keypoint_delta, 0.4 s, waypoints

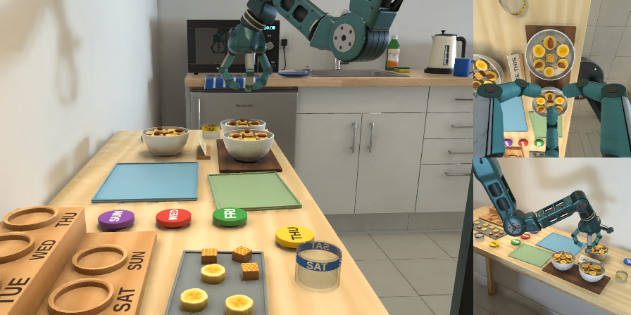R 26 128 1113, 0 100 -1, 90 0 -43, 37, tips 0 -27 137, 23 13 137, -23 13 137. Base. Camera 1109, 0 26 96, 100 0 0

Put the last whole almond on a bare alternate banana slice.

R501489477497501507508500500t500497500i503502500m497502500 B500500500
